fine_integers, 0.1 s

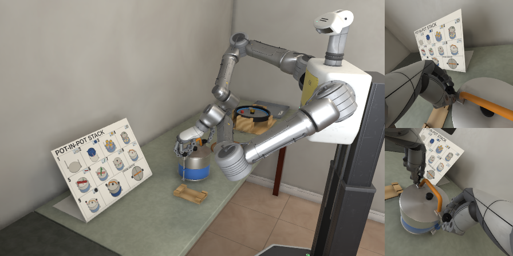R 539 -173 147, 0 14 -99, 100 5 1, 20, tips 16 33 135, 26 70 136, 7 69 136, -11 44 71. L 617 -12 147, 6 -13 -99, -91 -41 0, 21, tips 16 -33 134, 26 -69 135, 7 -70 136, -11 -44 71. Base. Camera 439 1290 822, 10 -92 -39, -99 -13 4
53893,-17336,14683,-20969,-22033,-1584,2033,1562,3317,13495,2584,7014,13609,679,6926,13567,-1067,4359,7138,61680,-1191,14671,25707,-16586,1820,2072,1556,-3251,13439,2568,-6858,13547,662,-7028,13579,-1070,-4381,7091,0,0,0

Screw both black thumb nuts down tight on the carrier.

53878,-17141,14597,-25105,-17524,-1854,341,1662,4617,12995,2484,6214,13309,679,6226,13267,-1067,4358,6853,61652,-1096,14688,21060,-21868,1473,347,1656,-4651,13039,2468,-6258,13347,662,-6328,13279,-1070,-4380,6806,-17,-12,0
